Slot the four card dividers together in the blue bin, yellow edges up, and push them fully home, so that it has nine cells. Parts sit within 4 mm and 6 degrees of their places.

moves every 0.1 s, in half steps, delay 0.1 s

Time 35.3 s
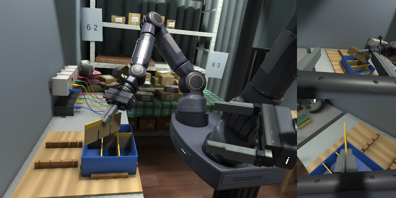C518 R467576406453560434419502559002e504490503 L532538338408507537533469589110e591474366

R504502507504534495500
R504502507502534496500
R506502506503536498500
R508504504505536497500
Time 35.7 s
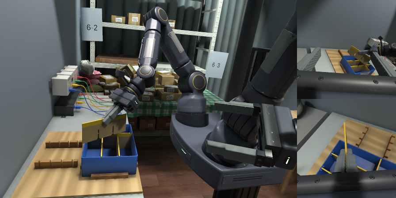C518 R468577407440562450438502578002e507486493 L532538338408507537533469589110e591474366

R508504504504536495500
R507504507504534495500
R507504507504534495500
R505504508502536496500e492508459
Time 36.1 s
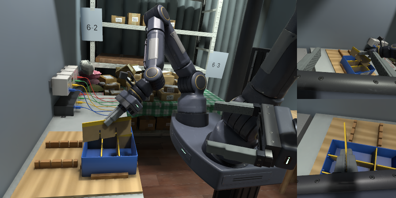C518 R469578408432566467457501590002e507486486 L532538338408507537533469589110e591474366

R507506507503534498500
R506510506503526498500
R508514504503520498500
hold
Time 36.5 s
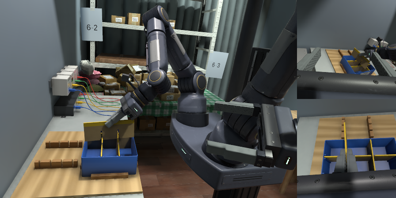C518 R470580409428568486481500598002e506488476 L532538338408507537533469589110e591474366

R504502502500504500500
hold
hold
R500506500
